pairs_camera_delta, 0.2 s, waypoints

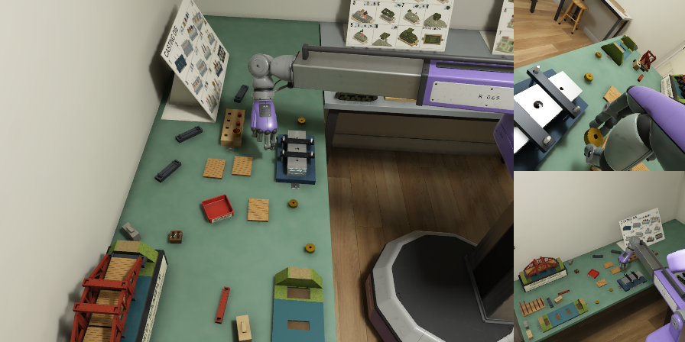R 36 -87 1269, -2 66 75, 8 75 -66, 19, tips 15 30 122, 24 64 123, 6 63 123, -8 29 65, -17 31 57. Base. Camera 975, 2 -66 -75

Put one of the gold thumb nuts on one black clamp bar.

position x=+6 y=-9 z=-14 rotation rx=+0.1 ry=-3.3 rz=-3.8 grip=-15 thumb thumb_x=+0 thumb_y=+8 thumb_z=-2 index index_x=-1 index_y=-4 index_z=-1 middle middle_x=+0 middle_y=-5 middle_z=-2 ring ring_x=+0 ring_y=+0 ring_z=-2 little little_x=+0 little_y=+0 little_z=+1 | base forward=+0 left=+0 turn_left=+0.0
